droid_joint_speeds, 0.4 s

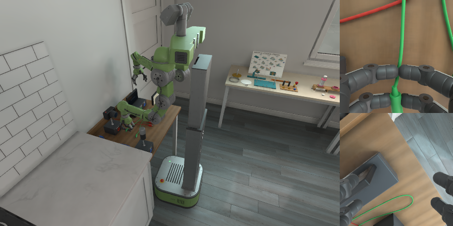R joints 17 -7 81 31 125 135 -121, 513 -346 247, -2 -7 -100, -60 -79 7, 93, tips 18 -54 147, 18 54 147, -18 54 147, -18 -54 146. L joints -12 -4 17 80 147 112 151, 440 103 28, -1 -7 -100, -100 7 0, 0, tips 19 9 131, 18 -5 131, -18 -12 129, -18 12 129. Torso joints 839. Base. Camera -260 1171 1111, 24 -77 -60, -96 -30 0

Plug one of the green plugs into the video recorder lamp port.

[0.00, 0.00, 0.00, 0.00, 0.00, 0.00, 0.00, 0.27, 0.000, 0.000, 0.000, 0.000, 0.000, 0.000, 0.000, 0.000, 0.000, 0.000, 0.000, 0.000, 0.00, 0.00, 0.00, 0.01, -0.01, 0.01, 0.00, 1.00, 0.000, 0.000, 0.000, 0.000, 0.000, 0.000, 0.000, 0.000, 0.000, 0.000, 0.000, 0.000, 0.000, 0.000, 0.000, 0.000]
